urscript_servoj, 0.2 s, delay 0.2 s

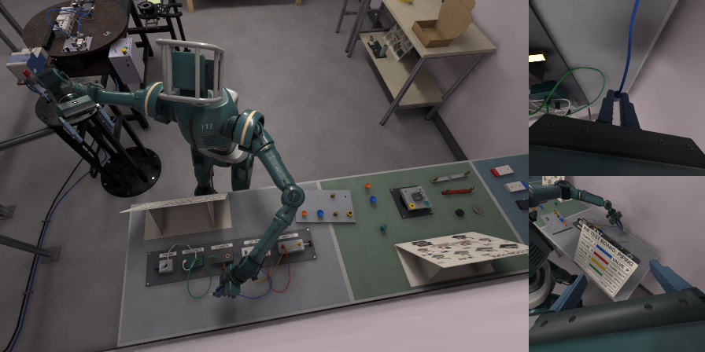R joints 63 78 -8 115 -49 88 -35, 331 -262 1361, 35 74 -58, 93 -19 32, 110. L joints 70 54 -82 71 105 -39 112, 638 315 976, 55 -42 -72, 83 40 40, 12. Torso joints 479. Base. Camera 665 489 2099, -46 -15 -88, -36 93 3
servoj([1.1024, 1.3669, -0.1454, 2.0150, -0.8551, 1.5337, -0.6124]) # right
rq_move(0) # right
servoj([1.2261, 0.9435, -1.4335, 1.2361, 1.8246, -0.6814, 1.9466]) # left
rq_move(227) # left
set_torso([0.479])
set_base([0.000, 0.000, 0.0000])

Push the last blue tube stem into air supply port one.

servoj([1.1014, 1.3677, -0.1449, 2.0154, -0.8551, 1.5334, -0.6127]) # right
servoj([1.2087, 1.0292, -1.4126, 1.4034, 1.7442, -0.6958, 1.6127]) # left
rq_move(255) # left
set_base([0.000, 0.000, -0.0004])
